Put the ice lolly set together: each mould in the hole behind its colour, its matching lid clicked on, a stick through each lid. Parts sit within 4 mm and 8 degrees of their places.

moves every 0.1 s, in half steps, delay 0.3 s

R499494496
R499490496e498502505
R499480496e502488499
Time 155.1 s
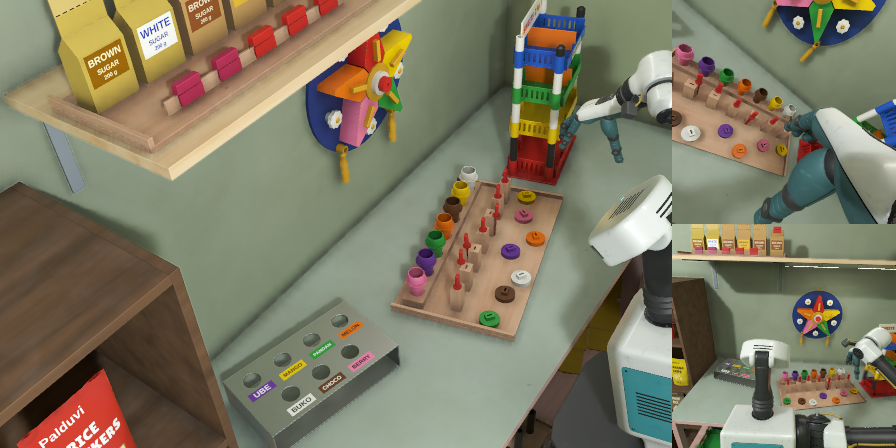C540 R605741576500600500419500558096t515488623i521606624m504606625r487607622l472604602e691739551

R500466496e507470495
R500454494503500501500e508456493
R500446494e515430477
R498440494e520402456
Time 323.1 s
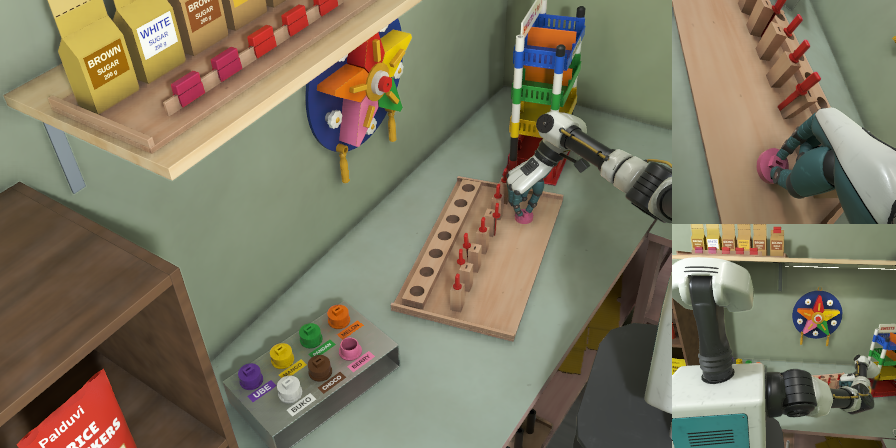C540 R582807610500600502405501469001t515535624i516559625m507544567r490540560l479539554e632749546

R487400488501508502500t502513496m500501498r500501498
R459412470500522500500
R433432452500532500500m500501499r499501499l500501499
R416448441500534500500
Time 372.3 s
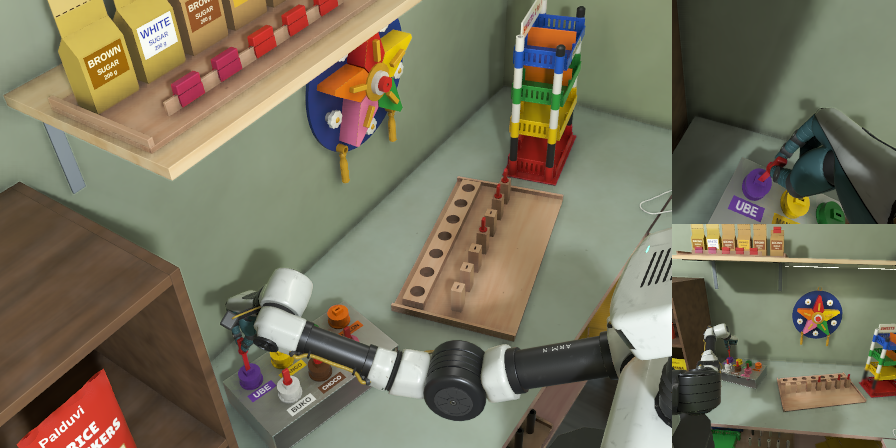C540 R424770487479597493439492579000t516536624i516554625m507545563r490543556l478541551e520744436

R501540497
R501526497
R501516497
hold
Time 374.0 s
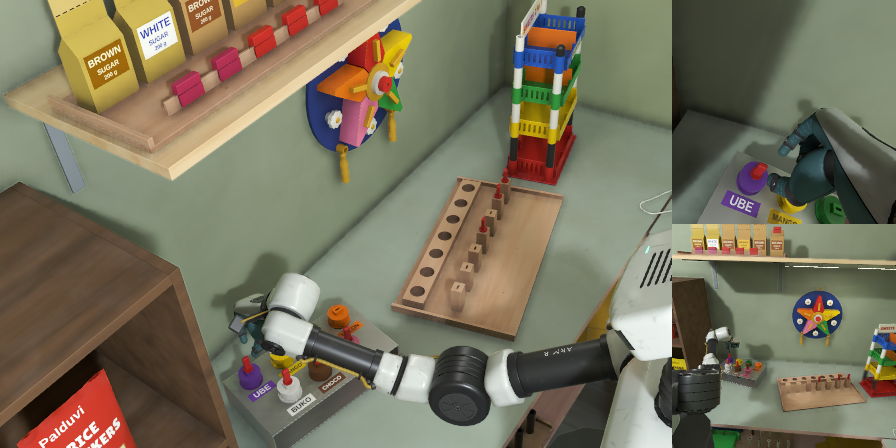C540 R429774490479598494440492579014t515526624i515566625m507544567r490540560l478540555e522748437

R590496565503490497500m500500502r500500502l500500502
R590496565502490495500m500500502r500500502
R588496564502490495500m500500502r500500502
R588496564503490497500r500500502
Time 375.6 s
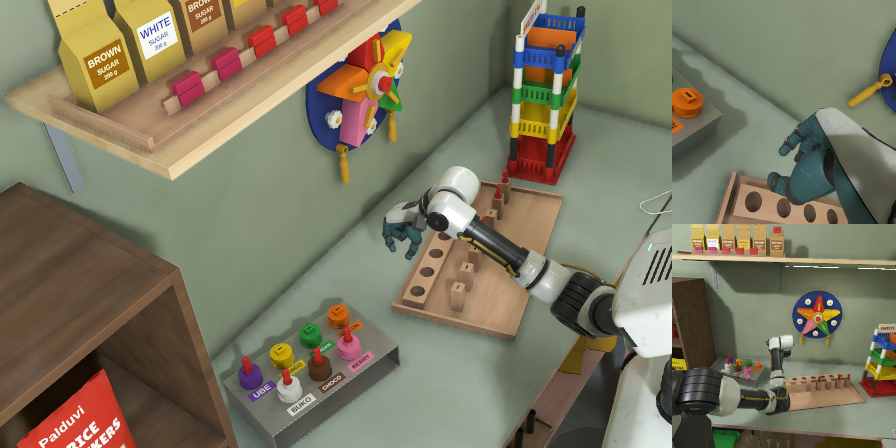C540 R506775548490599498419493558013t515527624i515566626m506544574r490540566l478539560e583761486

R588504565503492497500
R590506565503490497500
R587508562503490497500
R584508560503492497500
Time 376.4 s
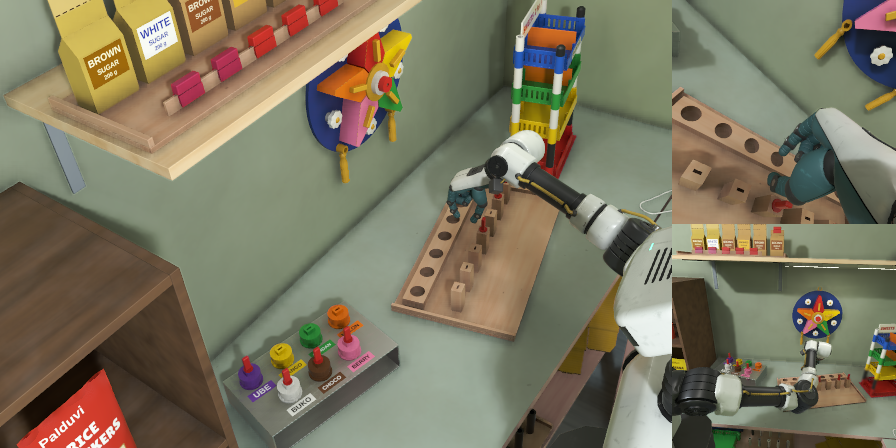C540 R543779577495600501412495547013t515527624i515566626m506544574r490540566l478539560e607742497

hold
hold
hold
hold
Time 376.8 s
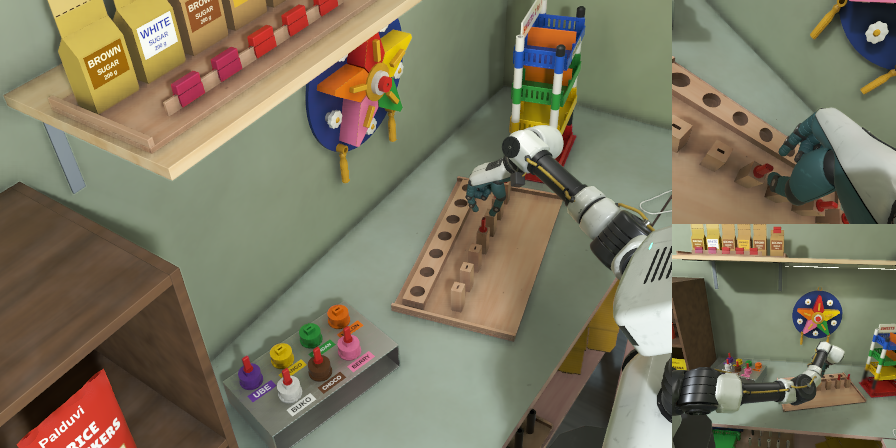C540 R553783585496600501410496543013t515527624i515566626m506544574r490540566l478539560e602739499

hold
R500496494
hold
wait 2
R502518493t500505500i501494500
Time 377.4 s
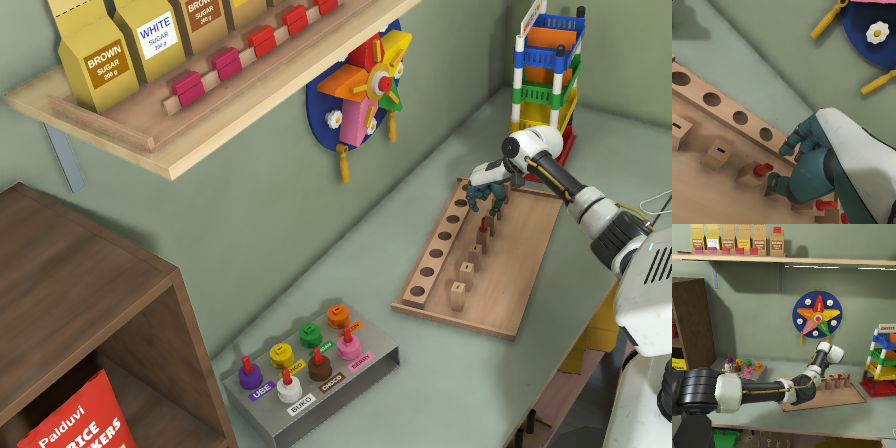C540 R553783584497600501410496543013t515527624i515566626m506544574r490540566l478539560e602739499

R500540494
R500542494t500505500i501494500
R500526496t499504500i500494500
R502512495t499504500i500495500
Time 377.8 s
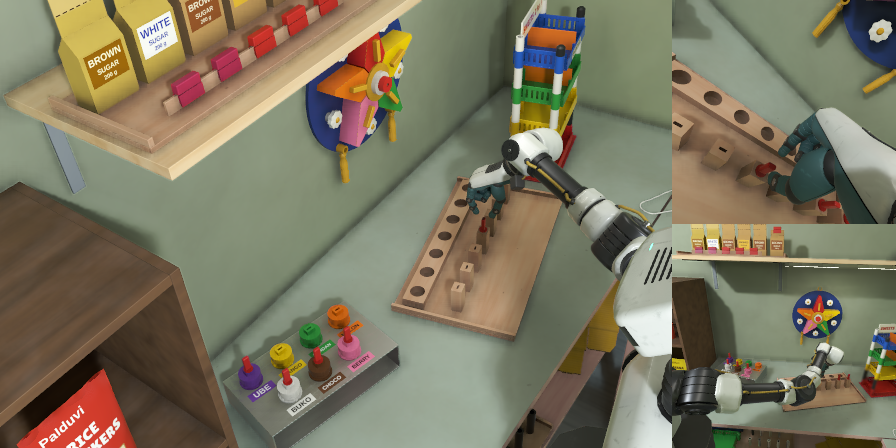C540 R553786584497600501410496543009t515529624i515563626m506544574r490540566l478539560e602739499

Rt500504500i501494500
Rt500505500i501494500
Rt500501500i500498500
Rt501505498i501494497
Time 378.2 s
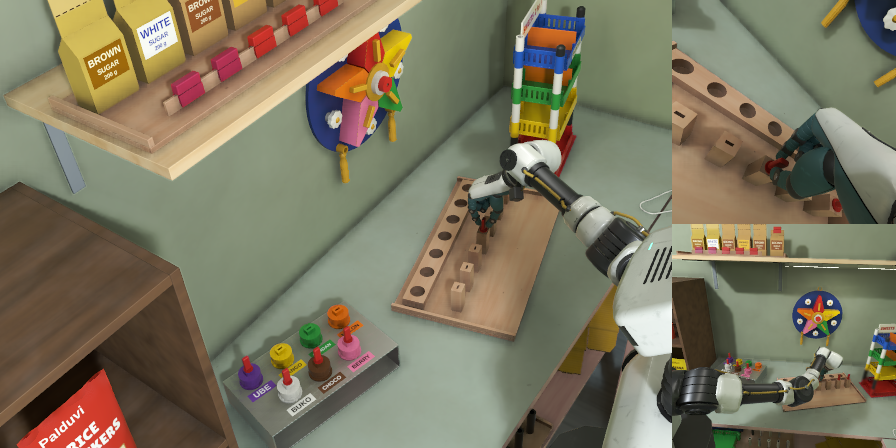C540 R552791584497600501410496543001t515535624i516557626m506544574r490540566l478539560e600742498

Rt501510496i502489495m500500497r500500497l501500498
Rt502513495i503486494
R500490496i502487495m500500497r500500497l501501497
R500460496t501512496m500500497r500500497l501500497
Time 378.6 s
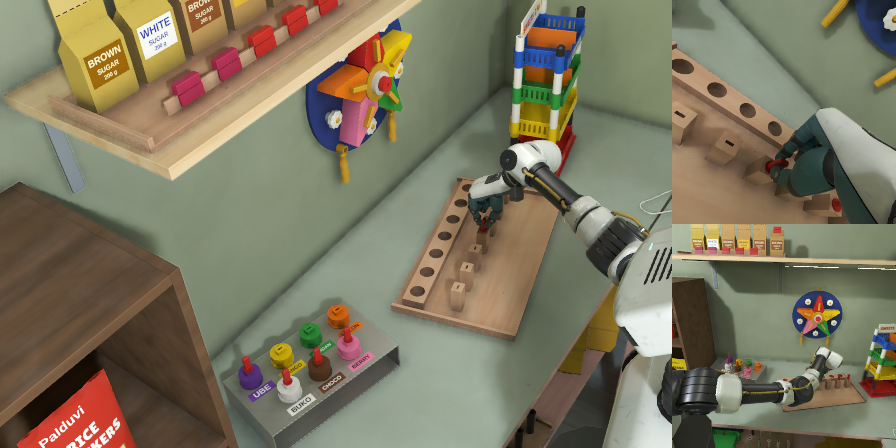C540 R552791584497600501410496543000t515536624i516555626m506544574r490540566l478539560e600742498

R502426495m500500497l501500497
R502398495m500500497r500500497l500500498
R497392491m500500497r500500497l500500498
R467416469501504502500
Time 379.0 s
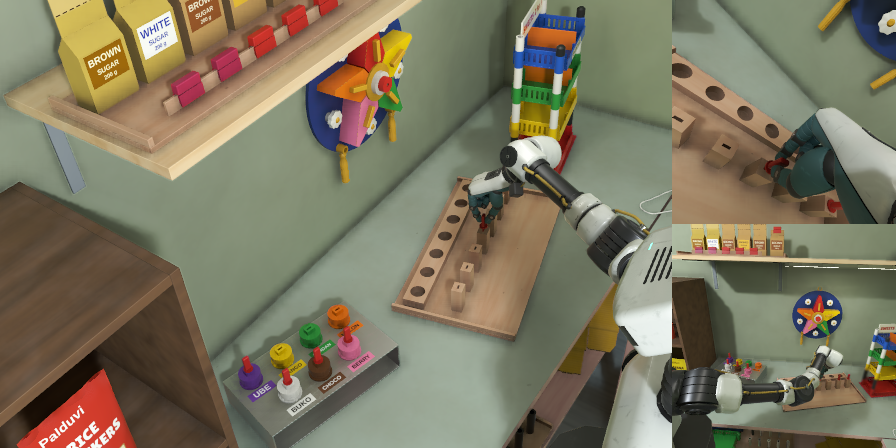C540 R552787584497600501410496543000t515537624i516554625m506544570r490540562l479539556e600741498

R437454445501508502500t502512496m500500497r500501497l500501498
R419476430500510500500
R414482429500510500500m500500497
R412486430500510500500m500501498r500501499l500501499
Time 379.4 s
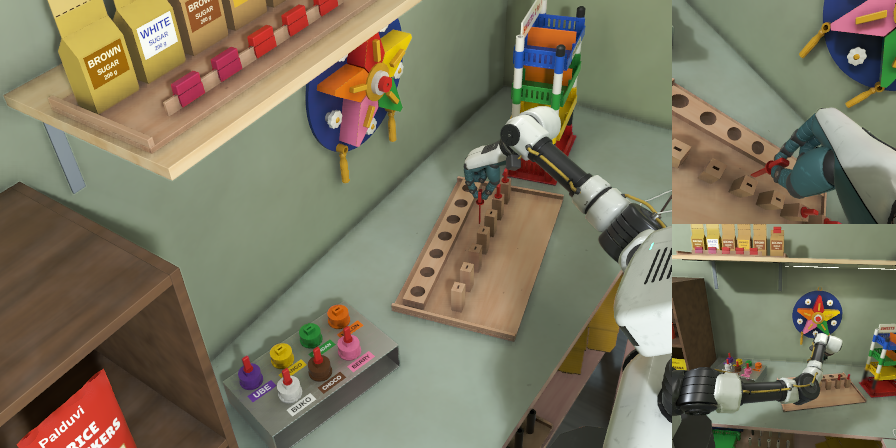C540 R548768581496600502411496545000t515537624i516554625m506544566r490540559l479539553e605735500

R413488432498510501500
R413488432498510501500
R416488433500510500500r499501499l500501499
R415488431500508500500
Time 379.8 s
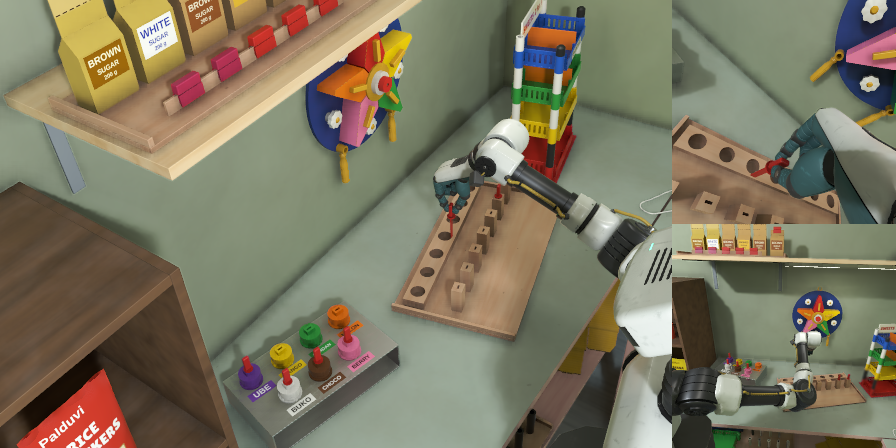C540 R529765566497600502414496551000t515537624i516554625m507545563r490541557l478541552e605742497

R412490430500508500500
R412492430500510500500
R414492429500510500500
R416490433500510500500
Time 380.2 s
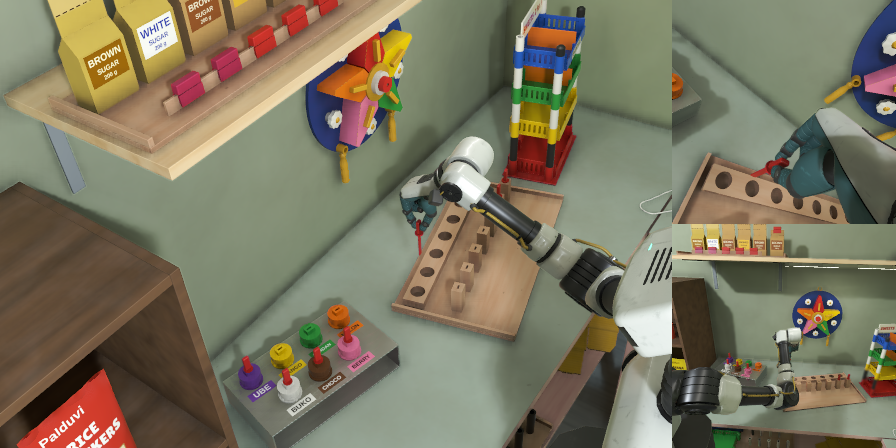C540 R511764552497600502418496557000t515537624i516554625m507545563r490542556l478542551e588753492

R416492433502510499500
R415492431502510499500
R415494431500510500500
R416494433500510500500
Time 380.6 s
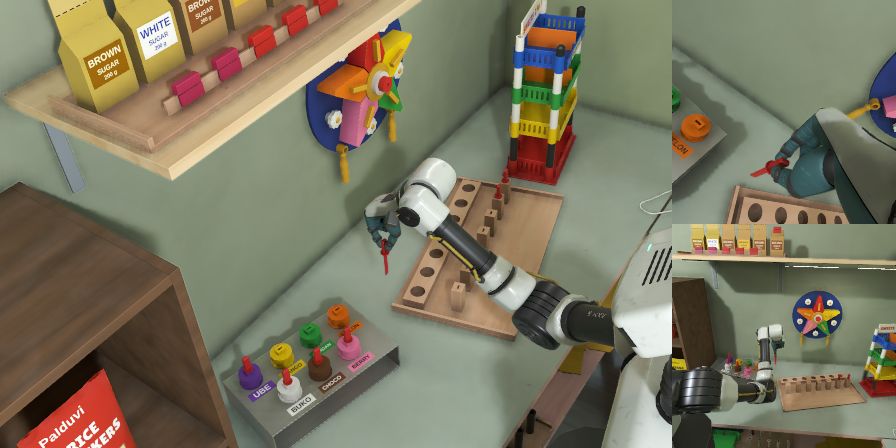C540 R492762538496600502423496563000t515537624i516554625m507545563r490542556l478542551e565760481

R416494433500508500500
R415494431500508500500
R415496431502510499500
R415500431502510499500
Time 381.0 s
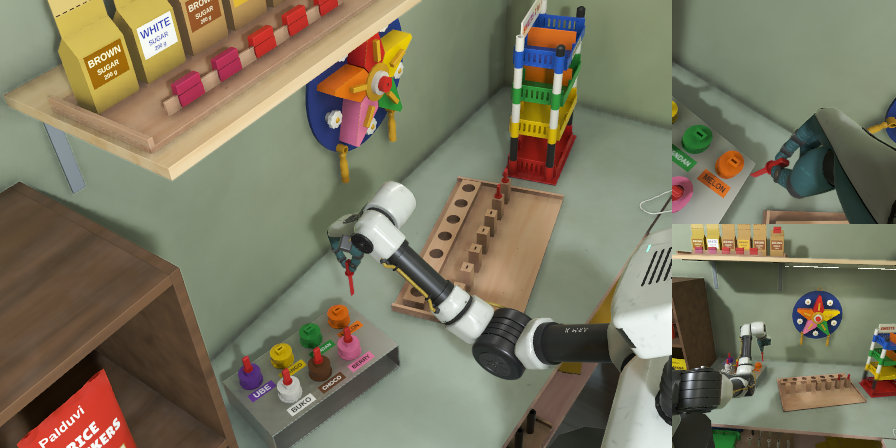C540 R474762524497600502427496569000t515537624i516554625m507545563r490542556l478542551e545760466

R415500431500510500500
R424502439501508502500
R432504444501508502500
R444512452500508500500
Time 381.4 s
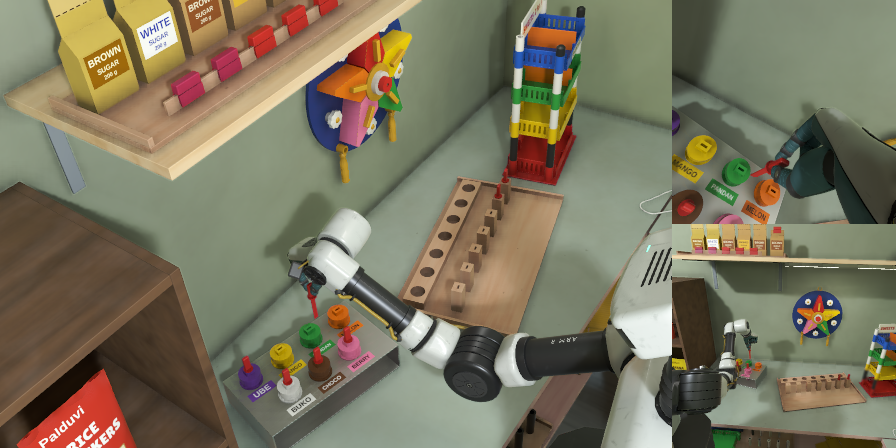C540 R455762510498600503432497574000t515537624i516554625m507545563r490542556l478542551e530754451

R456514463500506500500
R477510479
R493502492
R501496497501500502500
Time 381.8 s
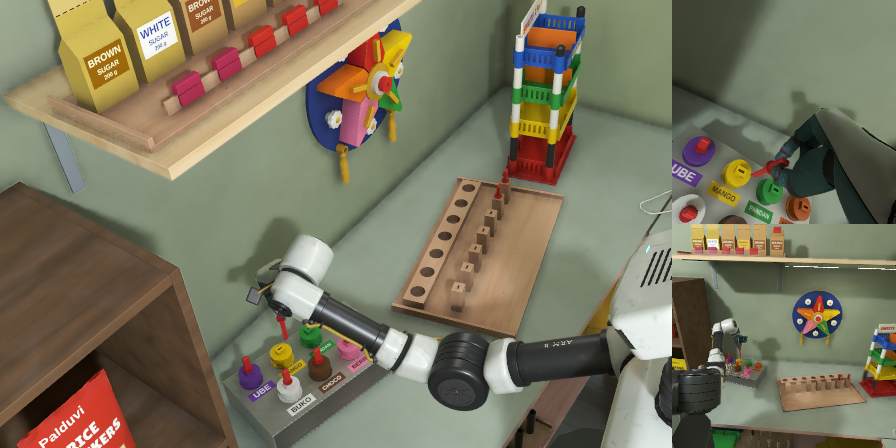C540 R441764499498600502437497577000t515537624i516554625m507545563r490542556l478542551e523747442

hold
hold
hold
hold
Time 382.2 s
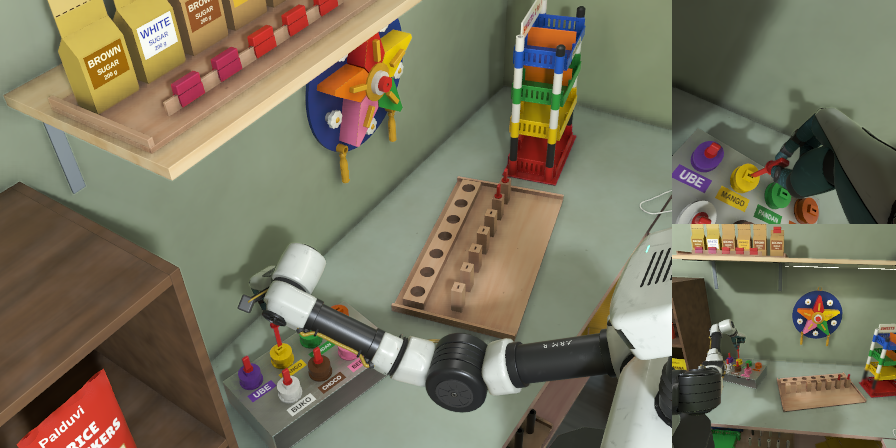C540 R439766498497600503438496578000t515537624i516554625m507545563r490542556l478542551e521745441

R501498497
R502498499
hold
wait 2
R499500498500502500500
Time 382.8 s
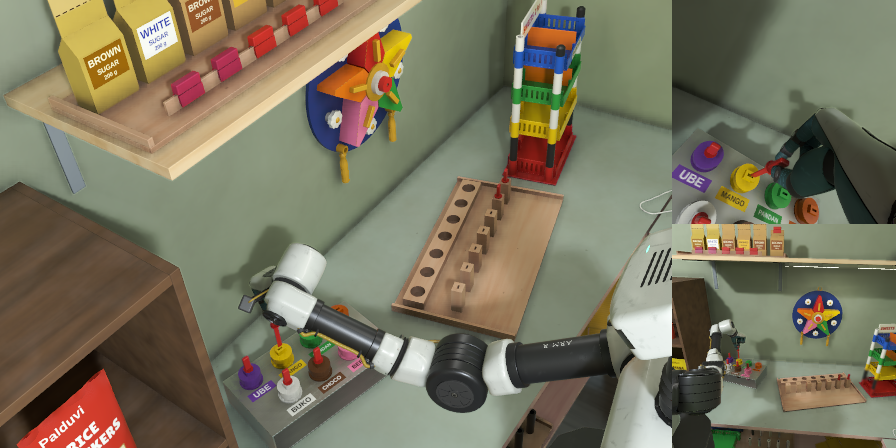C540 R439766498497600503437496578000t515537624i516554625m507545563r490542556l478542551e522746441

R499504496
R499506496501502502500
R500508496t503512496r500501500
R501510497
R501510497
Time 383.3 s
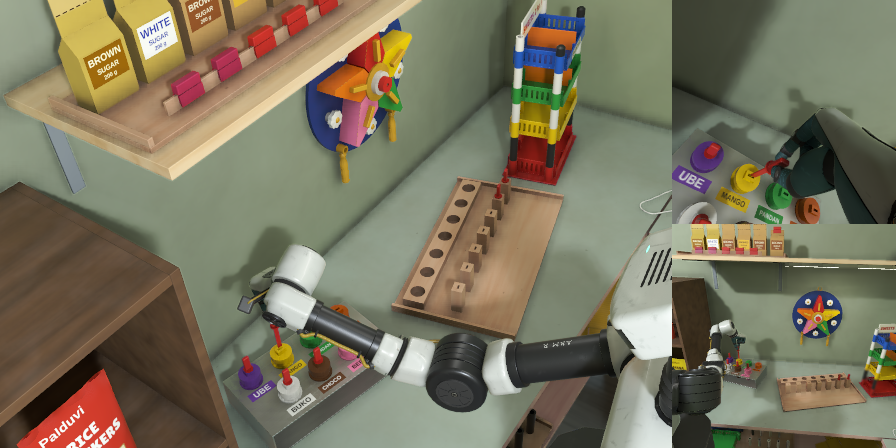C540 R439767498497600503438496578000t515537624i516554625m507545563r490542556l478542551e522745441

hold
hold
hold
R501524497500504500500
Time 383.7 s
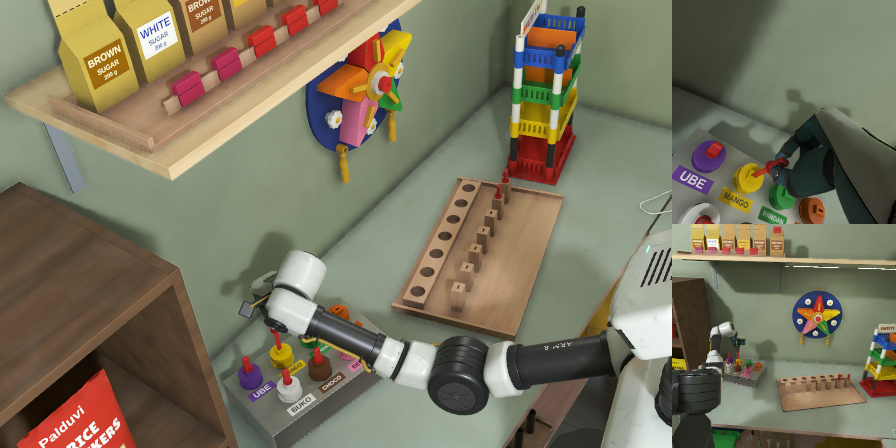C540 R439769498497600503438496579000t515537624i516554625m507545563r490543556l478542551e522747441

R501550497500510500500
R503556497
R501540497
R501526497
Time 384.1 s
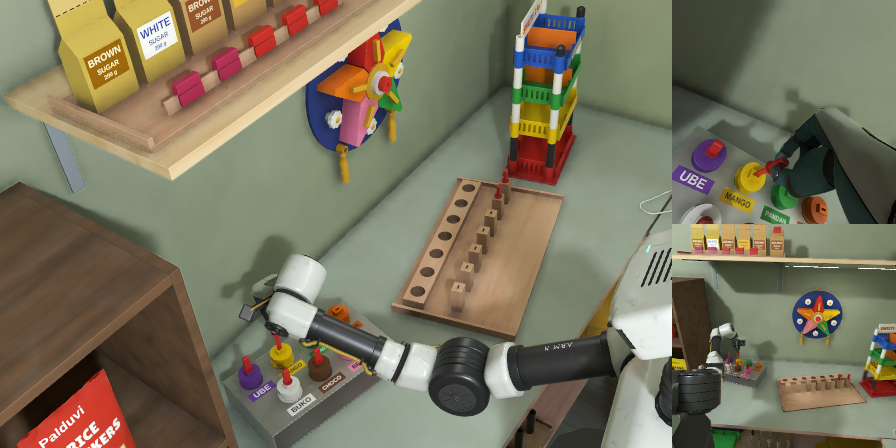C540 R439773498497600503440496580000t515537624i516554625m507545563r490543556l478542551e522748440

R501514497
R503506497
hold
hold
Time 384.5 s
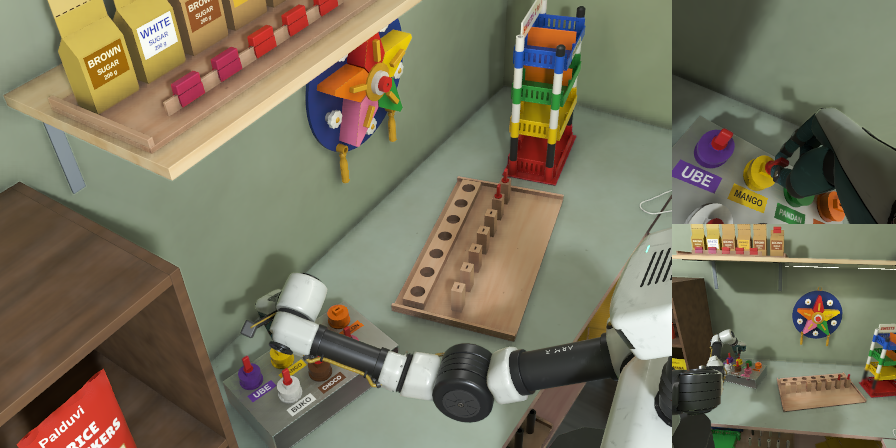C540 R439782498497600503442496581000t515537624i516554625m507545563r490543556l478542551e524751440

R501498497t502509498i502490497
R501500497t501503499i501497499
R501498497t500499500i500501500
R501490497t500497500i499503500
R501462497t500495500i499505500
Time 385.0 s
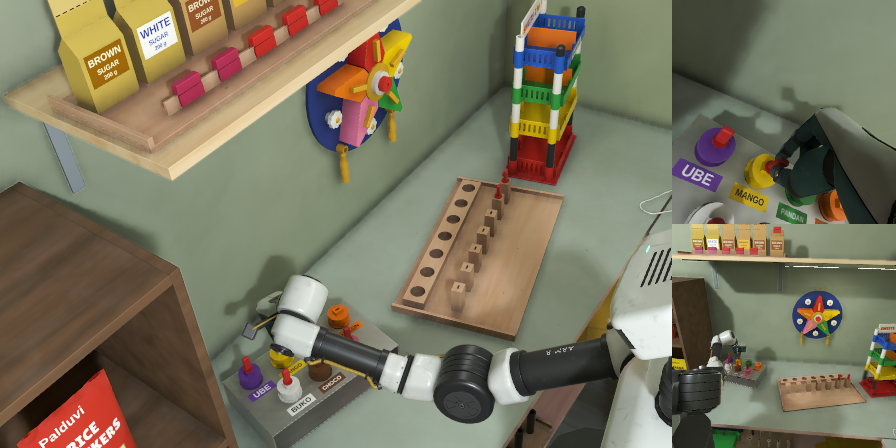C540 R439783498497600503442496581000t515537624i516554625m507545563r490543556l478542551e524751440

R507438502t500491500i498511499m500498503r500498504l501498504
R536444523500496500500t500494500i499509500m500499503r500499504l500499503
R570466551500492500500m500499508r500498507l501498506
R589486567500490500500i500501500r500500504l500499503
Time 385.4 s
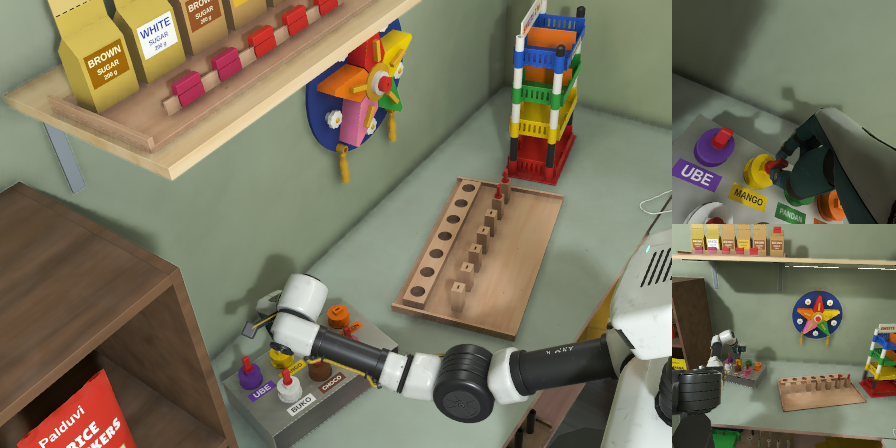C540 R439780498497600503442496581003t515533624i516557626m507545563r490543556l478542551e524751440

R592490570500490500500m500500504r500500503l500500503
R591494567499490498500m500500502r500500502l500500502
R590494565499490498500m500500502r500500502l501499502
R590496565500490500500r500500502l501499502
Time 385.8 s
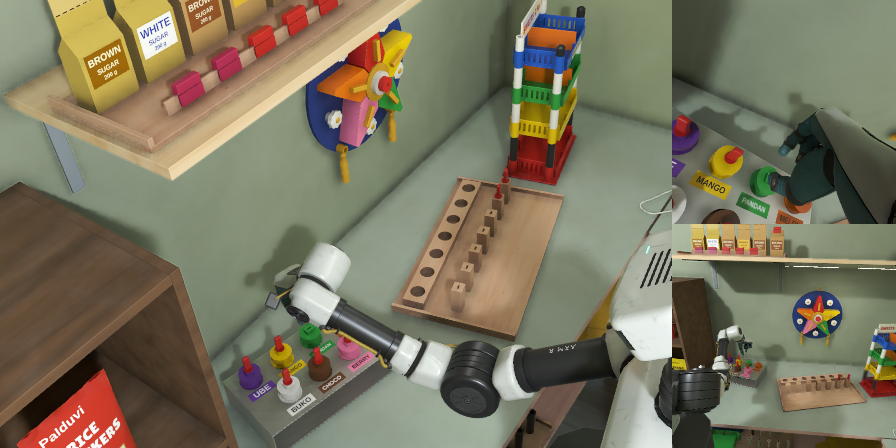C540 R451773508496600503438495579012t515527624i515566626m507543570r490541562l478539556e529756446

R591496567500490500500m499500502
R591498567500490500500r500499501
R589498567500492500500r500499501
R591500568502492499500
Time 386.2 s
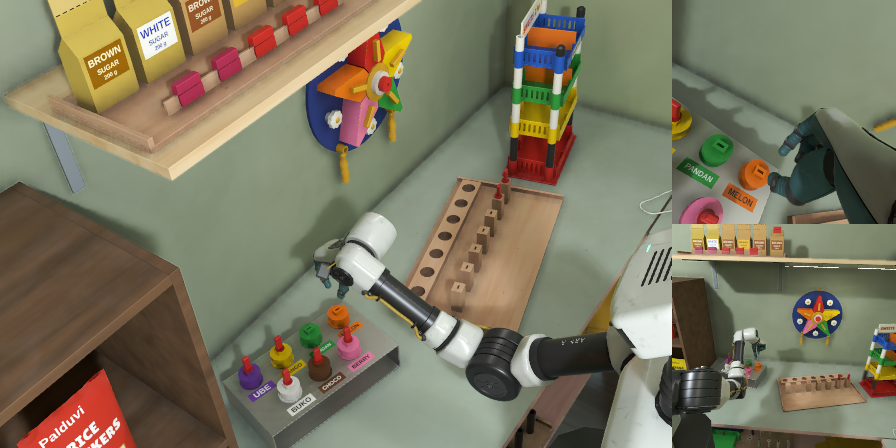C540 R470772522496600502433496574012t515527624i515566625m507543573r490541565l479539559e543763459

R591500567502490499500
R591500567500490500500
R591500567500490500500
R588502565500490500500
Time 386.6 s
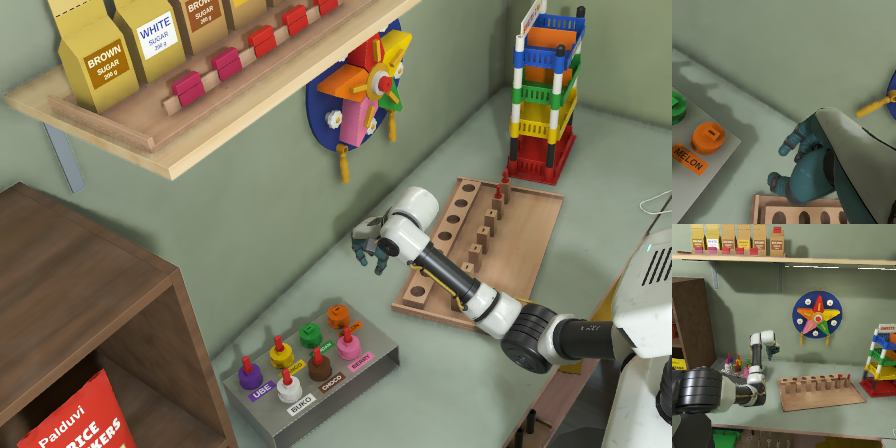C540 R489773537496600502428496569012t515527624i515566625m506543574r490540566l479539559e561765474

R591502567500490500500
R591502567500492500500
R591504568500492500500
R588506565500490500500
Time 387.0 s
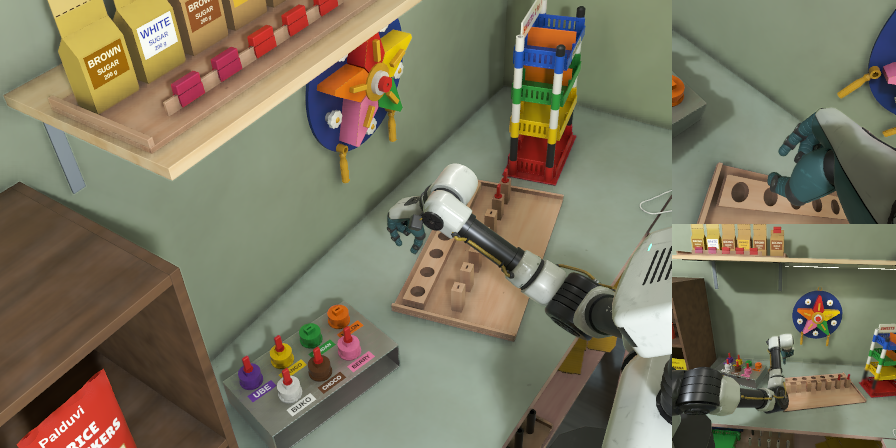C540 R509774552497600502423496563012t515527624i515566625m506543574r490540566l479539559e583760487

R588506565500490500500
R588508565500490500500
R588510565501490502500
R584518560503490501500
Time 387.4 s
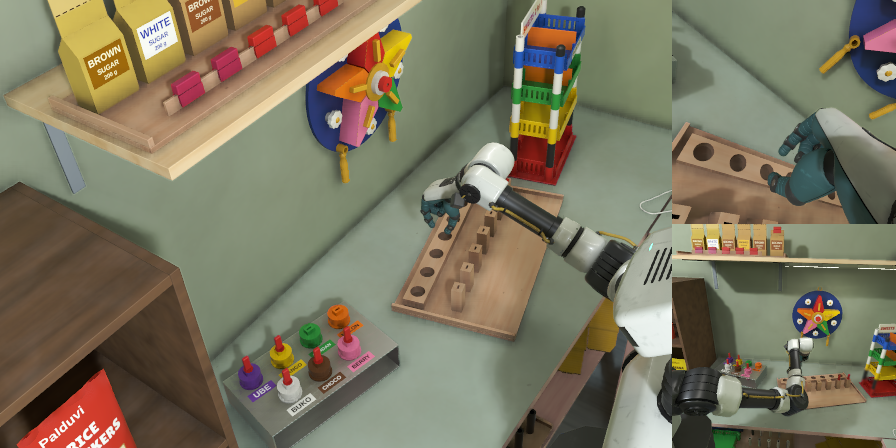C540 R528776567497600502418496558012t515527624i515566625m506543574r490540566l479539559e601749494

R575526553502492499500
R543518529
R513504506
hold
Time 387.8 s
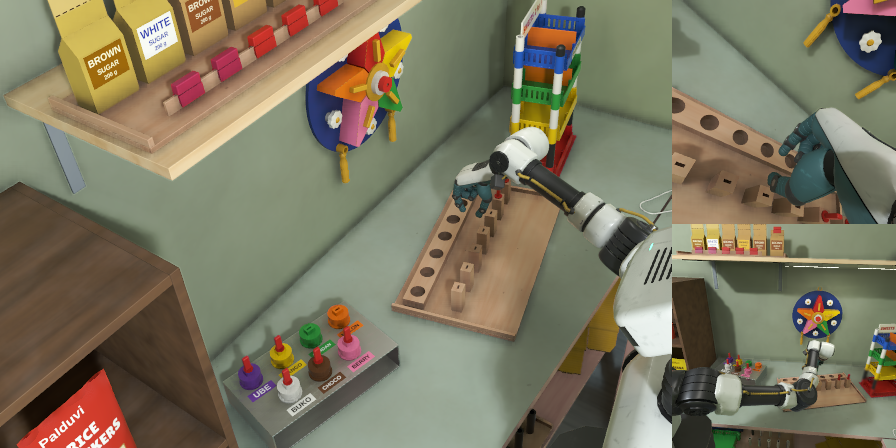C540 R547779582496600502414496552012t515527624i515566625m506543574r490540566l479539559e605741498

hold
hold
hold
R502496493
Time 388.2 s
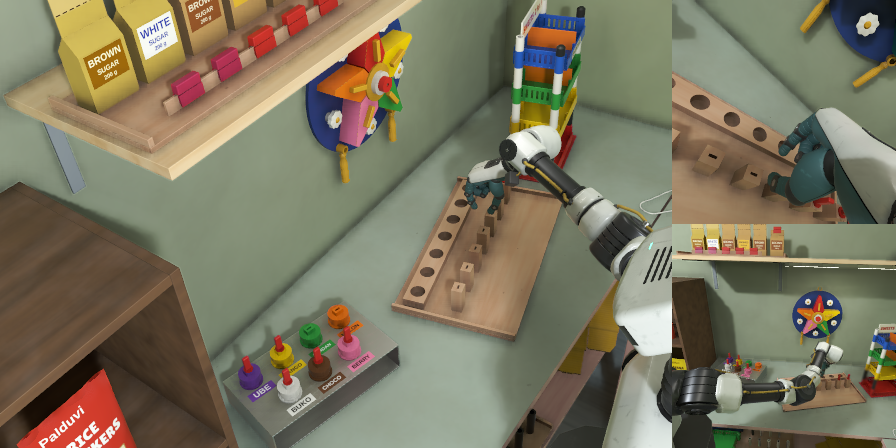C540 R552782586496600502413496550012t515527624i515566625m506543574r490540566l479539559e601739499

R502496493
hold
hold
B500498500
